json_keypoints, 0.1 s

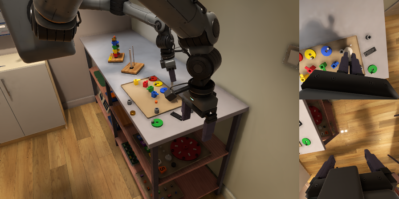R 346 -524 259, 0 0 -100, 0 -100 0, 94. L 540 -72 154, 20 -9 -98, -38 -92 1, 11. Base. Camera 26 -896 686, 34 75 -57, 90 -43 -3
{"right": {"points": [345.8, -524.3, 378.9, 345.8, -467.3, 258.9, 345.8, -581.3, 258.9]}, "left": {"points": [516.5, -60.9, 271.5, 534.0, -85.9, 154.4, 545.9, -57.3, 154.1]}, "base": [0.0, 0.0, 0.000]}

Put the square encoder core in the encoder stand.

{"right": {"points": [345.8, -523.7, 378.6, 345.8, -466.7, 258.7, 345.8, -580.7, 258.6]}, "left": {"points": [515.6, -14.3, 291.5, 533.9, -34.5, 174.2, 542.4, -15.9, 174.1]}, "base": [0.0, 0.1, 0.000]}
